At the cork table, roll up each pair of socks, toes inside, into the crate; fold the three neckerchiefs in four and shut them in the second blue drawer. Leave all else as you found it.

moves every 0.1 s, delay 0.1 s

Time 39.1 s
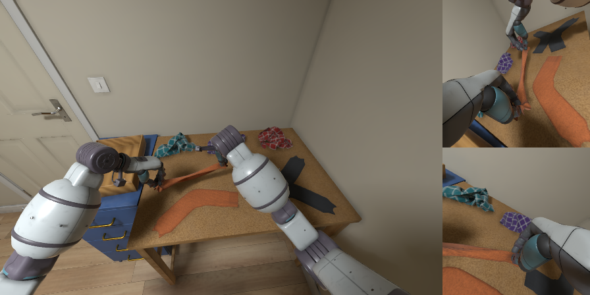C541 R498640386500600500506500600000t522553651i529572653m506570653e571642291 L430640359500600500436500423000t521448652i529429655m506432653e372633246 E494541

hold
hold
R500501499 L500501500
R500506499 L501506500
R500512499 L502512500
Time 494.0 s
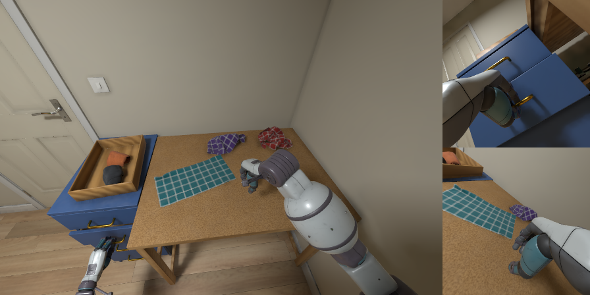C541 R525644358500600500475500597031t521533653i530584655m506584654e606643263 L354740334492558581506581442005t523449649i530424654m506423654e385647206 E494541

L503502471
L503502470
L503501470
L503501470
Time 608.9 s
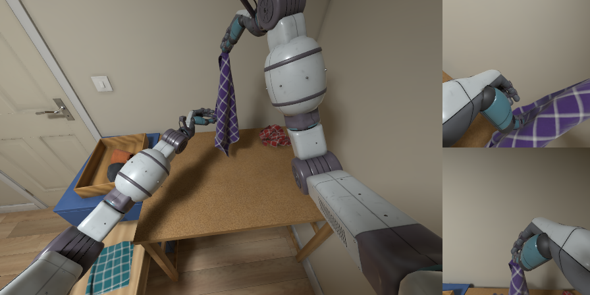C541 R501531426446576536513466593000t521556650i530568653m505569653e568596333 L489606434589510543544500410038t522471653i530413654m506413654e398625288 E493541

hold
hold
hold
hold
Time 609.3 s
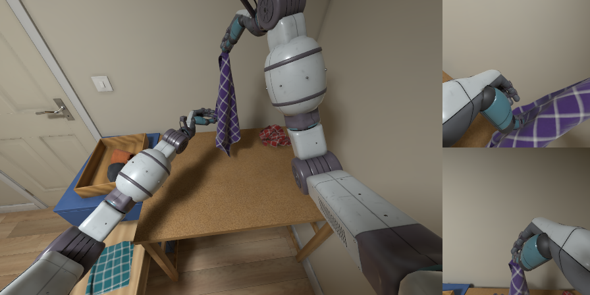C541 R501531426446576536513466593000t521556650i530568653m505569653e568596333 L489606435589510544544500410038t522471653i530413654m506413654e398626288 E493541

hold
hold
hold
hold
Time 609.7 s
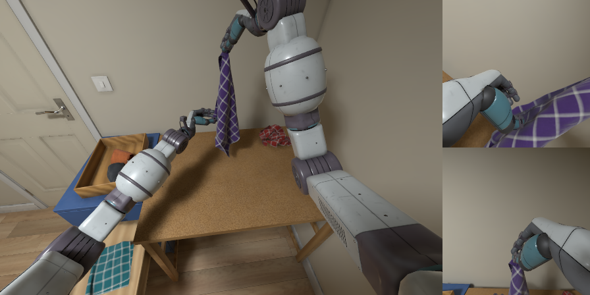C541 R501531426446576536513466593000t521556650i530568653m505569653e568596333 L489606435589510544544500410038t522471653i530413654m506413654e398626288 E493541

hold
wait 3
Lt500501500i500499500
L502500500t500497500i500503500m500503500
L505500499t500498500i500501500m500501500
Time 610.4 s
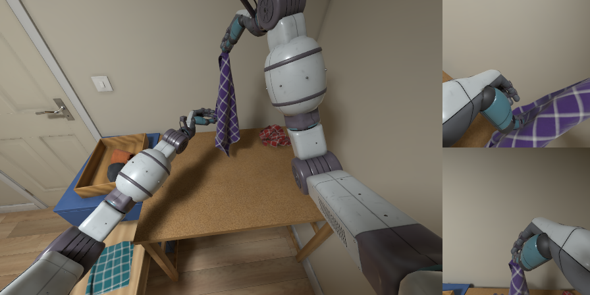C541 R501531426446576536513466593000t521556650i530568653m505569653e568596333 L489606435589510544544500410038t521472653i530413654m506413654e398626288 E493541

L506501499t501490498i500506499m500503499
L505501499t500499500i500501500m500502500
L503500500t500498500i500504500m500504500
L503500500t499500502i500502501m500504501
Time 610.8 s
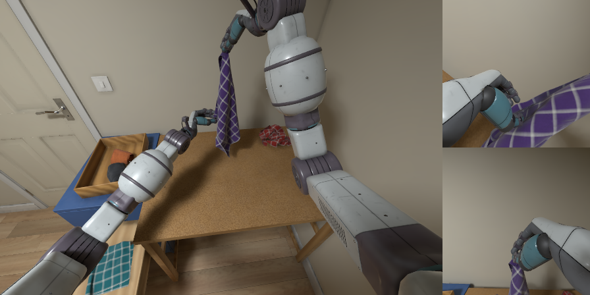C541 R501531426446576536513466593000t521556650i530568653m505569653e567596333 L491606434589510544544500410029t522466652i530417654m506416654e400627288 E493541

Lt499498501i500503501m500504501
Lt500497500i500504500m500504500
Lt500497499i500503499m500502499
Lt501490497i500507498m500504498
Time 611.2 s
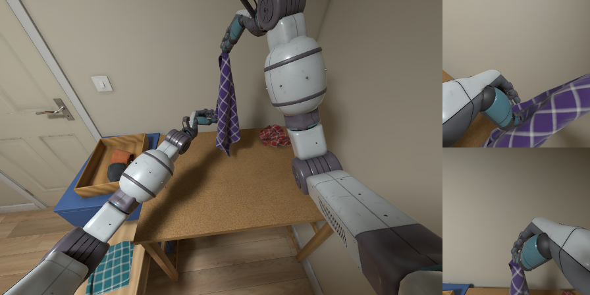C541 R501531426446576536513466593000t521556650i530568653m505569653e568596333 L491606434589510544544500410024t521465653i530420655m506421655e401627288 E493541

Lt500499500i500501500m500502500
Lt500498501i500502501m500504501
Li500501501
Lt500498501m500502500
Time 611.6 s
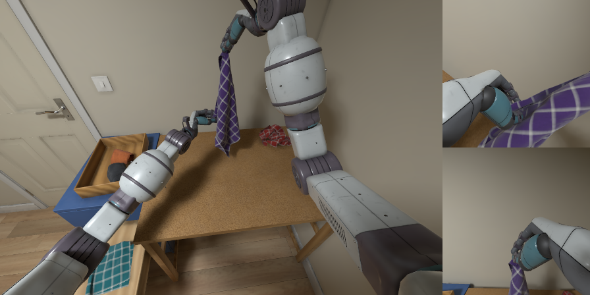C541 R501531426446576536513466593000t521556650i530568653m505569653e568596333 L491606434589510544544500410017t522461653i530423655m506424655e401627288 E493541

Lt500493498i500506498m500503498
Lt500499500i500501500m500502500
Lt500497500i500503500m500502500
Lt500495499i500502500m500501500
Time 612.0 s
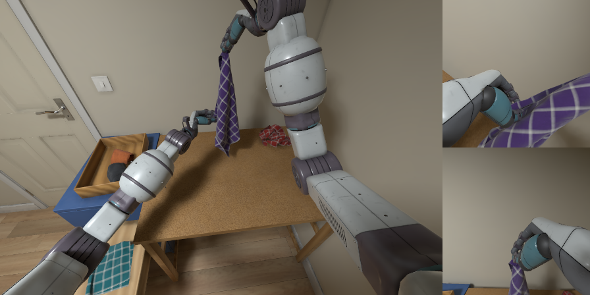C541 R501531426446576536513466593000t521556650i530568653m505569653e568596333 L491606434589510544544500410010t522457653i530427654m506427654e401627288 E493541

Lt500501500i500500501m500501500
Lt500499500i499500500
Lt500494498i500504498m500502499
Lt500501501i500501500m500501500
Lt500499500i500501500
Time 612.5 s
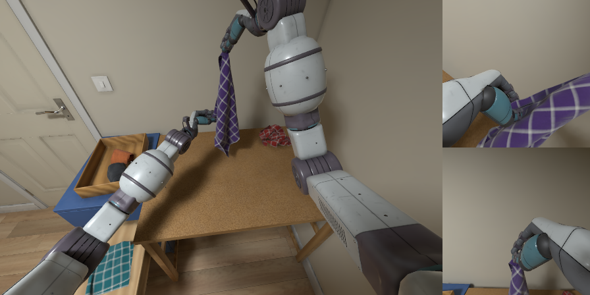C541 R501531426446576536513466593000t521556650i530568653m505569653e568596333 L491606434589510544544500410006t522455653i529429654m506428654e401627288 E493541

Lt500496499i500503500m500502500
Lt500500501i500501500m500502500
Lt500498501i500503501m500504501
Lt500499501i500502501m500504501
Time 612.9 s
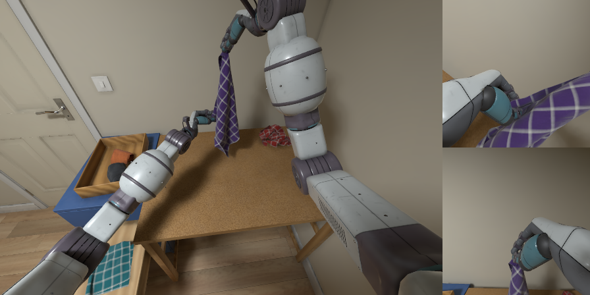C541 R501531426446576536513466593000t521556650i530568653m505569653e568596333 L491606434589510544544500410000t522451652i530432654m506431654e401627288 E493541

Lt500496500i500504500m500505500
Lt500495500i500506500m500506500
Li500506499m500506500
Lt500494500i500507499
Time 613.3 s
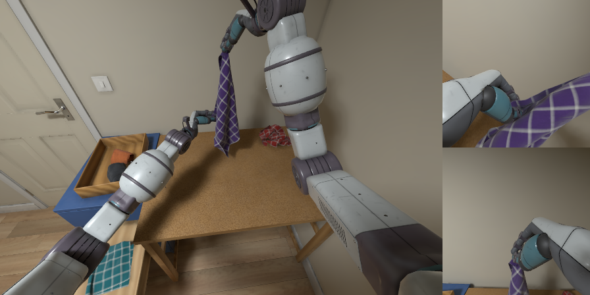C541 R501531426446576536513466593000t521556650i530568653m505569653e568596333 L491606434589510544544500410000t521452654i530433655m506435655e401627288 E493541

Lt501489497i500509497m500504498
Lt502478492i499515494m500507495
Lt503469487i498521491m501510494
Lt503469487i498521491
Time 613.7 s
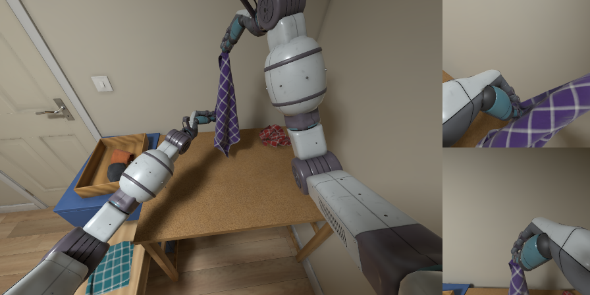C541 R501531426446576536513466593000t521556650i530568653m505569653e568596333 L491606434589510544544500410000t521451655i531435656m505438655e401627288 E493541

hold
Li496517492
Li497518492
hold
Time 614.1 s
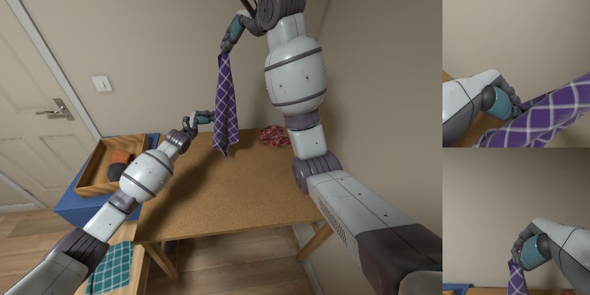C541 R501531426446576536513466593000t521556650i530568653m505569653e568596333 L491606434589510544544500410000t520449654i531438655m506437655e401627288 E493541

hold
hold
hold
hold
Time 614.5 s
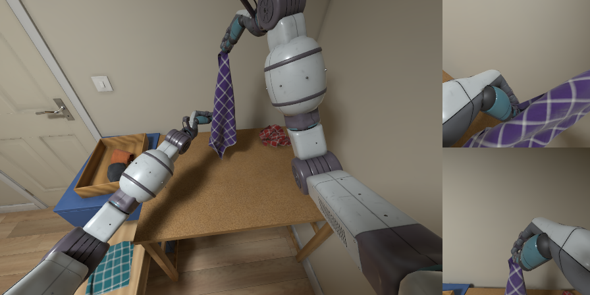C541 R501531426446576536513466593000t521556650i530568653m505569653e568596333 L491606434589510544544500410000t517449653i526437655m506437655e401627288 E493541

hold
hold
hold
hold
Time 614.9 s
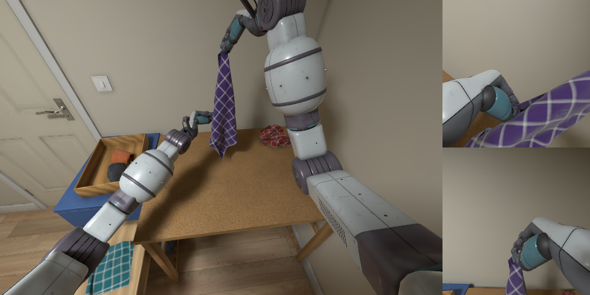C541 R501531426446576536513466593000t521556650i530568653m505569653e568596333 L491606434589510544544500410000t517449653i526437655m506437655e401627288 E493541

hold
hold
hold
hold
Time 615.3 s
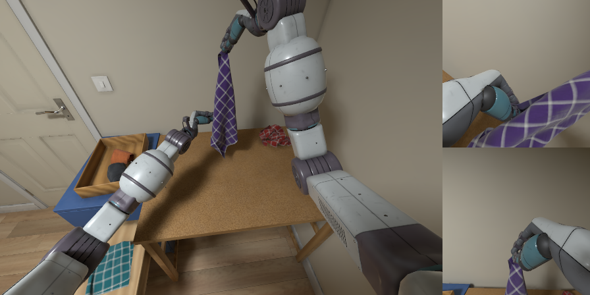C541 R501531426446576536513466593000t521556650i530568653m505569653e568596333 L491606434589510544544500410000t517449653i526437655m506437655e401627288 E493541

hold
hold
hold
hold
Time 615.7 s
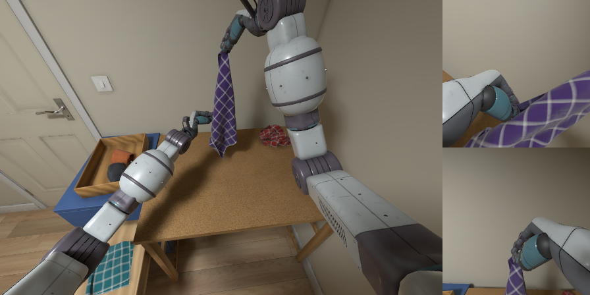C541 R501531426446576536513466593000t521556650i530568653m505569653e568596333 L491606434589510544544500410000t517449653i526437655m506437655e401627288 E493541

hold
R501500500501500499500 L496499498499499503500
R503500501502499498500 L492498496499498506500
R505500502503499497500 L489496494499497509500
R506500503503498497500 L488496492499497511500
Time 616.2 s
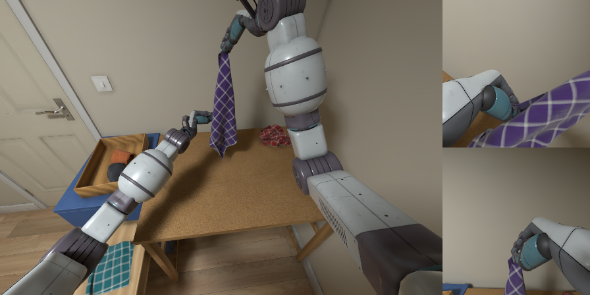C541 R502531426447576536512464593000t521556650i530568653m505569653e568596333 L490606434588514545545501411000t517449653i526437655m506437655e400627288 E493541

R506501503503498497500 L486495492499496512500
R506501504503498497500 L485494492500496512500
R506502504503498496500 L486494492500496512500
R507502504503498496500 L486493492499496512500
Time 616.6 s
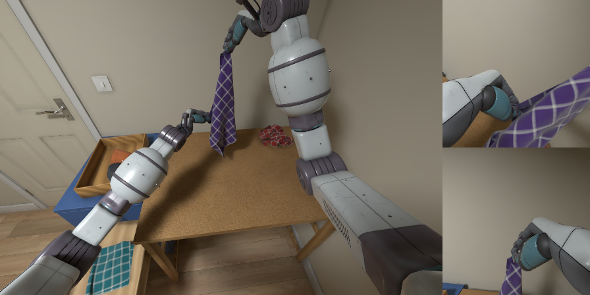C541 R504532427449577538508460591000t522557650i530568653m505569653e571596333 L484605431582528549549508413000t517449653i526437655m506437655e396626286 E493541

R507502504504498496500 L486492492499496512500e484489500
R507502504504498497500 L485492491499497512500e483488500
R508504504503498496500 L484492491499497512500e483488500
R508506505503498496500 L485492490499496512500e485489500
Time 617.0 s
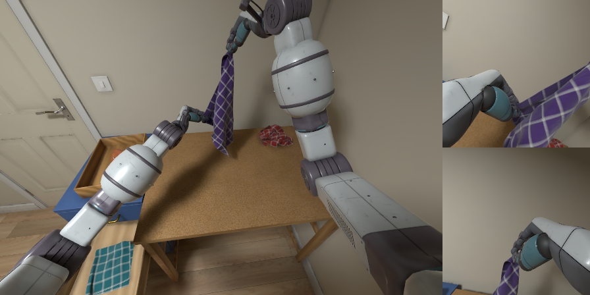C541 R507533429452578541504455589000t521557650i530568653m505569653e574596332 L478602428574541553552516416000t517450654i526437655m506437655e390623285 E493541

R509507506503498496500 L485490490499496512500e485488501
R510507506504498497500 L485487490499496512500
R510509506504498497500 L484487490499496512500
R509510506503498497500 L484487490499496512500
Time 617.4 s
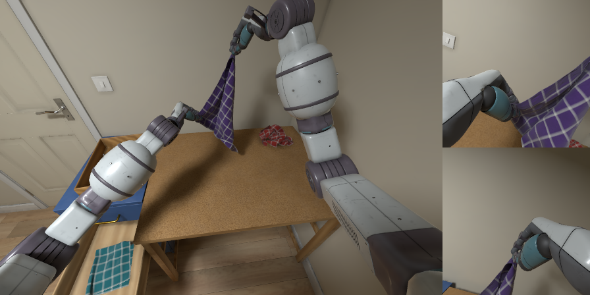C541 R511535432455578543498451587000t521557650i530568653m505569653e578597330 L471599424563553557554524419000t517450653i526437655m506437655e384619285 E493541

R508510506503498496500 L485486490498497512500
R507511506503498496500 L486485490498497512500m501511495
R506512505503498496500 L487486491499496512500
R505512505503498496500 L488485491499496512500e490484506
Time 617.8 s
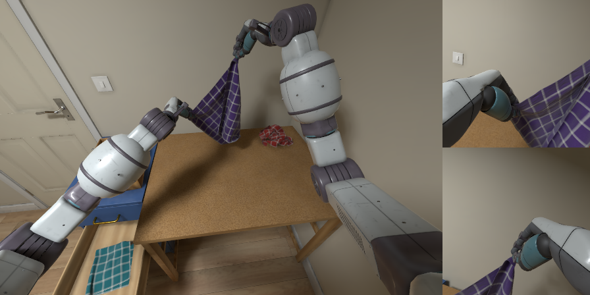C541 R514539434458579545493448585000t521557650i530568653m505569653e582599328 L464594419550564559553531421000t517450654i526437655m506437655e379614286 E493541

R504512504504498497500 L488484491499496512500e490482507
R504513504504498497500 L489483492499496512500e491482508
R503515504503498496500 L490484492498496512500
R503514505503498496500 L490481492498496512500
